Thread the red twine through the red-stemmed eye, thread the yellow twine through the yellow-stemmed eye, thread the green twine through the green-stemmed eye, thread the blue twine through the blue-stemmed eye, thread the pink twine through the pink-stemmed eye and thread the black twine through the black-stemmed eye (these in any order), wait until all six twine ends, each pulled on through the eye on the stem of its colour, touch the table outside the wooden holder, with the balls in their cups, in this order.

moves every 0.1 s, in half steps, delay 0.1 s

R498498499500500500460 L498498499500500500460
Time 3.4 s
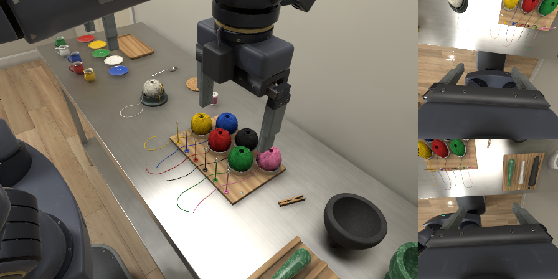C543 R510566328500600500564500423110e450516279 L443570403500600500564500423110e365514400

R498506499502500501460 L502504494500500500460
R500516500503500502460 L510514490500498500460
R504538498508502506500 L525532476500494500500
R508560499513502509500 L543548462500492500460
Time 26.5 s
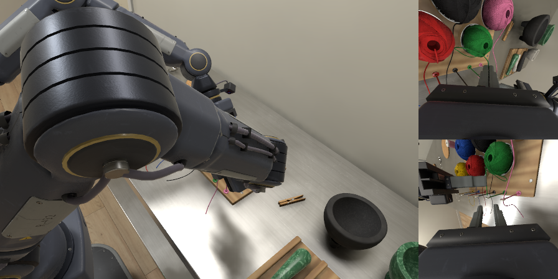C543 R506628365469572563544569443024e482531292 L516631376538574444554433448001e424553419

R491514513 L486500492
R492512511 L482500491
R492510511 L480502490
R494506508 L482502491
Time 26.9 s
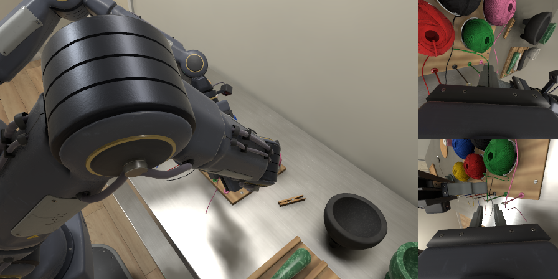C543 R505631368469572563544569443024e484532293 L514631374538574444554434448001e423552420

R495504504 L485500494
L490498497
hold
hold
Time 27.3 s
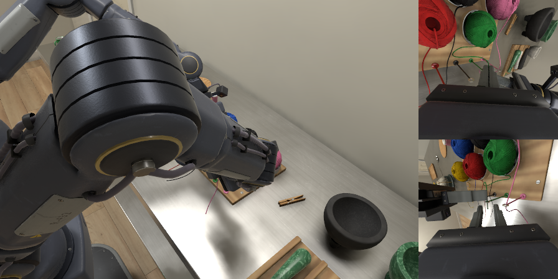C543 R504633369469572563544569443024e485533294 L511632373538574444554433448001e422550420

hold
R497498500500500500497
R497498500500500500496
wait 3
R497498500500500500497
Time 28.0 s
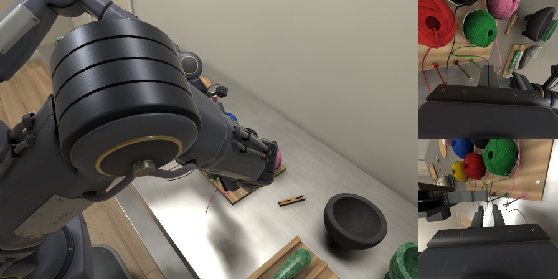C543 R504633369469572563544569443020e485533294 L511632373538574444554434448001e422550420

hold
R497498500500500500497
hold
R498498499500500500497
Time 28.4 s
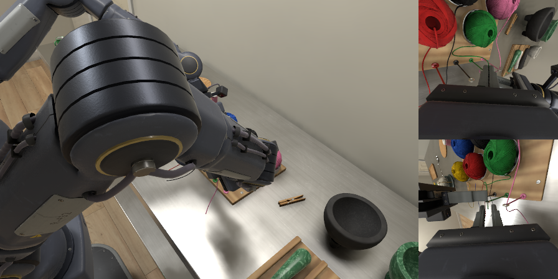C543 R504633369469572563544569443014e485533294 L511632373538574444554434448001e422550420

hold
R497498500500500500497
hold
R497498500500500500497
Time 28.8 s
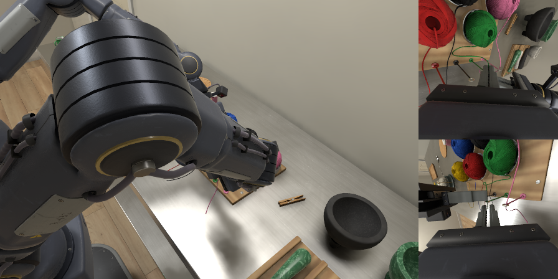C543 R504632369469572563544569443006e485533294 L511632373538574444554434448001e422550420

hold
hold
L498498499500500500514
hold
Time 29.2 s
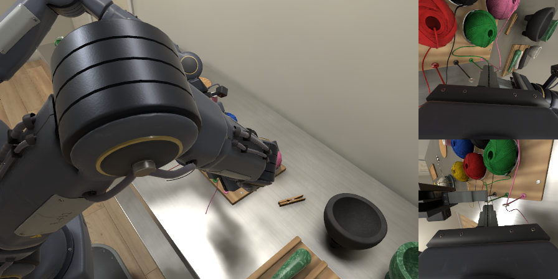C543 R504632369469571563544569443000e485533294 L511632373538574444554434448001e422550420

hold
hold
hold
hold
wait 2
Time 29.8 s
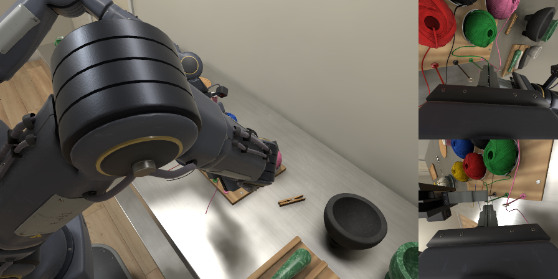C543 R504632369469571563544569443000e485533294 L511632373538574444554434448008e422550420

hold
L492492504
L485482511
L472472511
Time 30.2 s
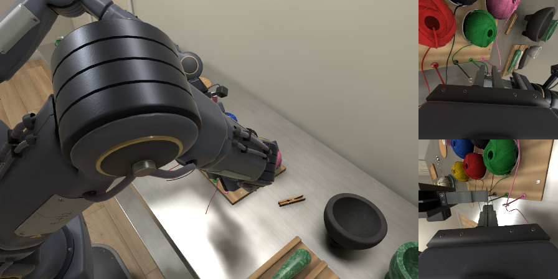C543 R504632369469571563544569443000e485533294 L511632373538574444554434448015e421550420

L462472504
R492500497498500496500 L460472500
R484504488493500492500 L469476505
R468510476485500487500 L467472511508506503500
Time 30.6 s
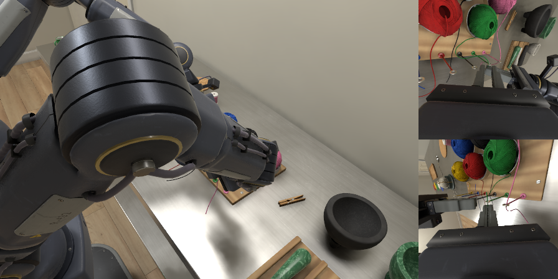C543 R504633369469572562544569442000e485533294 L505627375538574444554434448015e415545422

R452516464476500482500 L454466516517514510503
R437526451469500477500 L440474511536526519500
R431536442468500476500 L435500504553538526500
R430546436471500476500 L439532495566544529500
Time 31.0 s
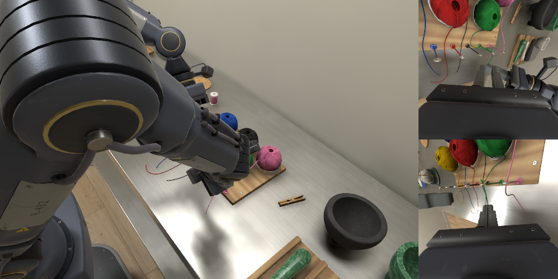C543 R495636362478583551551554433000e477526294 L496621377528582451553444436015e411537417

R433550439472500477500 L447558488568542525500e544490406
R432550440473500480500 L458570486560534519500
R434546444474500481500 L468574489543526512500
R446538453479500485500 L479574495528516506500
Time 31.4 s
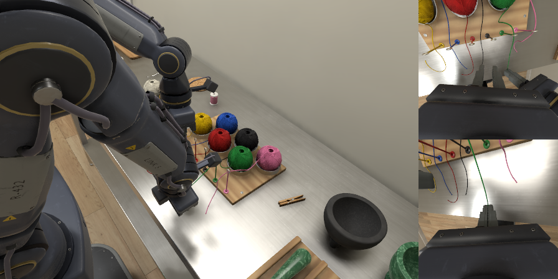C543 R482646350493594533558531425000e469521298 L486630375503599487536487408018e417533399

R464524468485500489524 L488572499513508502500
R481512481492500494500 L496558499
L497542500
R492498494 L497524500
